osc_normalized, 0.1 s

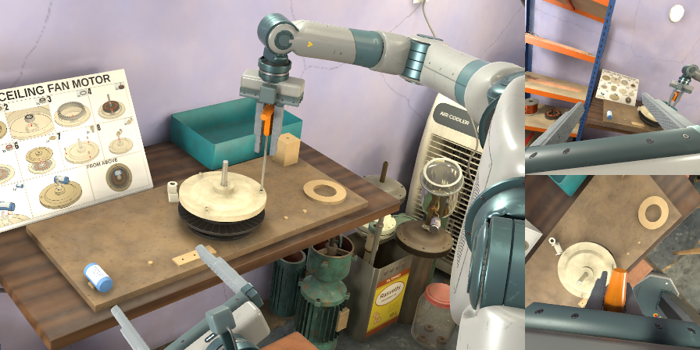R 554 -443 213, -1 0 -100, -100 -5 1, 23. L 502 202 307, 77 -63 -8, -55 -72 43, 128. Base. Camera 190 914 920, 23 -85 -48, -95 -31 10

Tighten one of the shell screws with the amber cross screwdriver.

[-0.003, -0.005, 0.000, 0.000, 0.000, -0.286, 0.84, 0.000, 0.000, 0.000, 0.000, 0.000, 0.000, -1.00, 0.000, 0.000, 0.000]
